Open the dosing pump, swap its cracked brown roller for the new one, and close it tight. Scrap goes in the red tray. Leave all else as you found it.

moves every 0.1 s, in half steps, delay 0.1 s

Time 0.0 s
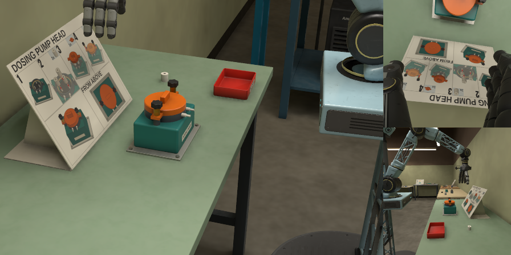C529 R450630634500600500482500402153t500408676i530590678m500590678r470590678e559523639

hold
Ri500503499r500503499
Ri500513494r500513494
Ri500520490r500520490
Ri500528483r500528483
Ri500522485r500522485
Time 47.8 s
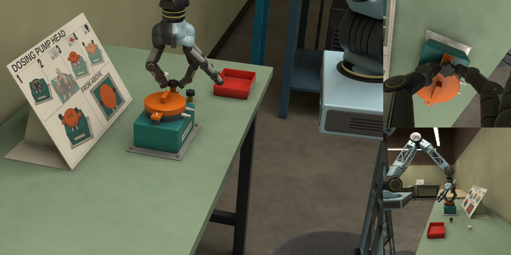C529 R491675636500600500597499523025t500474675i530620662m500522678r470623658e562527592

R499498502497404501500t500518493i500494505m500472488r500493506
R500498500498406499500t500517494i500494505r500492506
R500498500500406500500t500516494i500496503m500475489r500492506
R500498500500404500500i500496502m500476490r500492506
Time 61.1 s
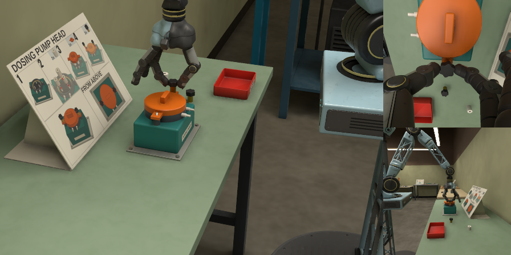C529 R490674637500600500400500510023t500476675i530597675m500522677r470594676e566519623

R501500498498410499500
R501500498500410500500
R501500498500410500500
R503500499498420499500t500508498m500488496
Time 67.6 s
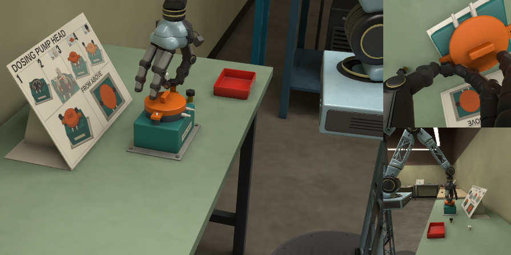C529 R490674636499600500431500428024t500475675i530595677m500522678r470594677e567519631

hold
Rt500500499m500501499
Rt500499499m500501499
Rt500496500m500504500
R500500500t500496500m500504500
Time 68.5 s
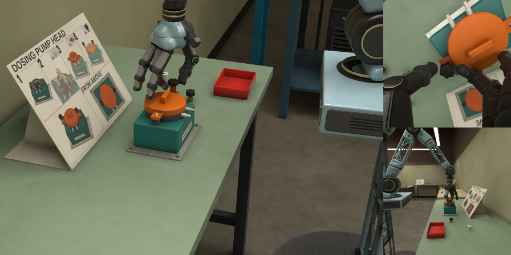C529 R491674636500600500412500453034t500471675i530603672m500528678r470603672e567519628

R500500500500590500500i500516489r500515490
R500500500502590501500i500512490m500501501r500513490
R500500500502592501500i500509493e498502466
R500500500500590500500i500504496
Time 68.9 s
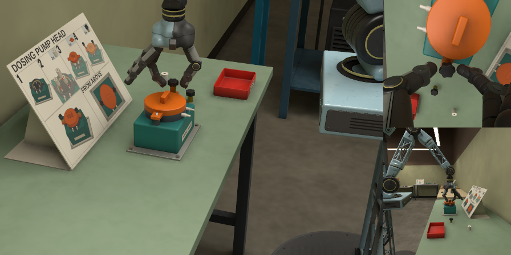C529 R490674636500600500402500521036t500469676i530621660m500529678r470622660e566519622

R500500500500590500500i500502498r500504496
R501500503500590500500
R502500501502590501500i500505496
R500500500503590499500i500505496r500503497
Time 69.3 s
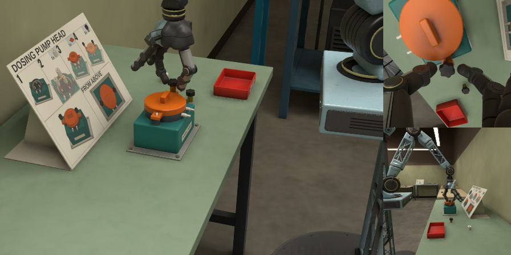C529 R491674637500600500439500579037t500469676i530620661m500529678r470621660e566520616

R500500500500590500500
R500500500500590500500i500502498
R500500500500592500500r500503497
R499500497502592501500
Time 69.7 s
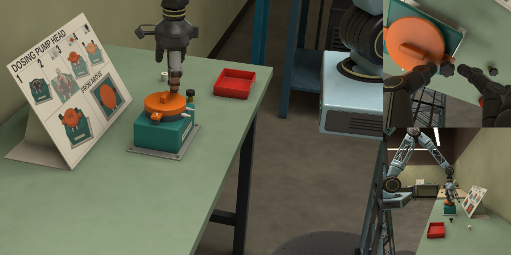C529 R491674637500600499504501600037t500469676i530624657m500529678r470620661e565521610

R500500500502594501500r500503497e495510456
R500500500500594500500r500503497
R500500500500594500500r500503497
R500500500501594498500r500507494
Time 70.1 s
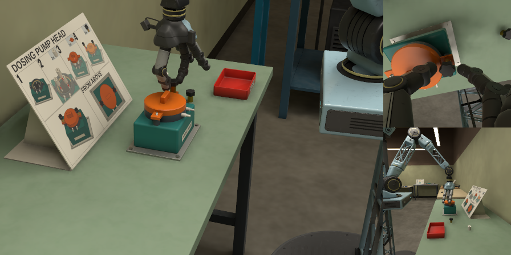C529 R491674636500600499569500572037t500469676i530625657m500529678r470618663e564523601

R500498500502594501500
R500500500502596501500t500503500m500496500
R500500500500596500500t500505500m500494500r500503497
R499502502500588500500t500505500m500494500
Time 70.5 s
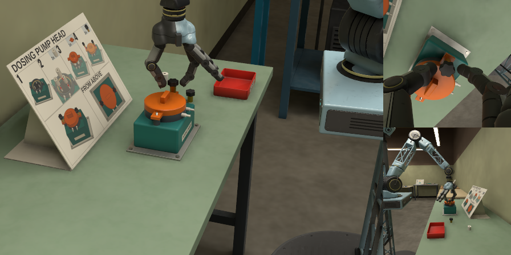C529 R491674636500600500600500506034t500471676i530625657m500527679r470624657e562527590

R500500500500552500500t500505500m500495500
R500500500500506500500t500505498i500499501m500491497r500499501
R499500502501454498500t500512495i500494505m500481492r500493506
R500500500501416498500t500515494i500493506m500477490
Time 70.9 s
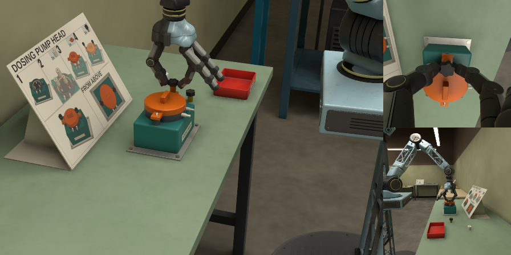C529 R491674636500600500598500481025t500475676i530624657m500522678r470624657e562528589

R500498500500402500500t500513496i500493506m500480492r500492506
R500498500499404502500t500513496i500492506m500479492r500492506
R500498500498406499500i500492506r500492506
R500498500498404499500i500492506r500492505
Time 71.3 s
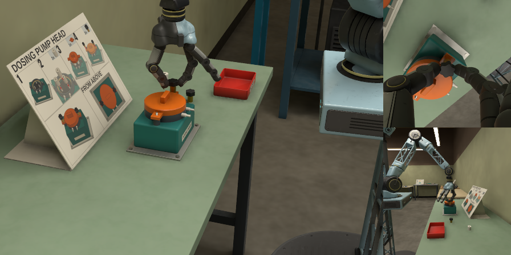C529 R491674636500600500586500551023t500476675i530615665m500522678r470614665e563524600

R499498502500404500500t500512496i500492505m500480492r500492505
R500498500499406502500t500511496i500492505m500480493r500492505
R500498500498406499500m500481493r500492505
R500498500498408499500i500494503r500492504
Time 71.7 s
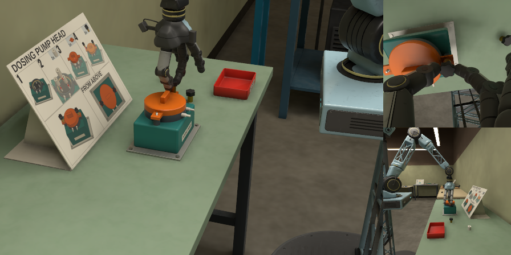C529 R491674636500600500530500595023t500476675i530605671m500522678r470605672e565521609

R500498500500408500500m500482493e504494527
R500498500499408502500
R500500500498410499500t500510497i500496502r500496502
R500498500498410499500i500496502m500482494
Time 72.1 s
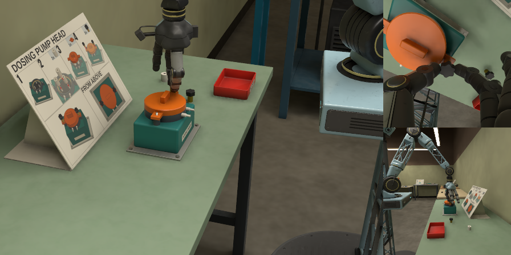C529 R491674636500600500460500592023t500476675i530600674m500522678r470598675e566520615

R500498500498410499500i500496502r500497501
R500500500498410499500i500497501m500483494
R501500498500410500500
R501500498500410500500t500509497i500498500m500484495
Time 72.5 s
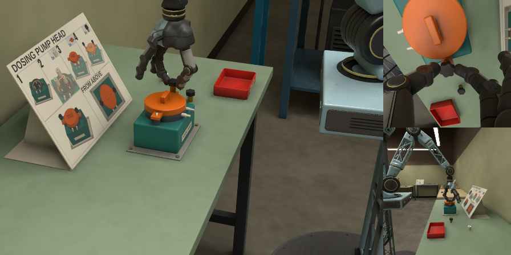C529 R490674637500600500411500545023t500476675i530596676m500522678r470594676e566519621

R501500498498408499500m500485495
R501500498498408499500
R501500498498410499500t500508497m500486495
R501500498498410499500
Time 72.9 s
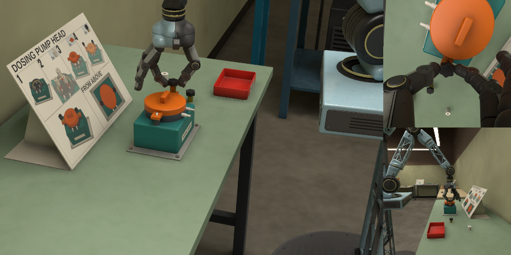C529 R490674637500600500403500477023t500476675i530594676m500522678r470594676e567519627

R501500498500410500500m500487495e503500518
R503500499500434500500t500504499m500494498
R503500499500470500500t500501500m500500501
Rt500499500m500501500
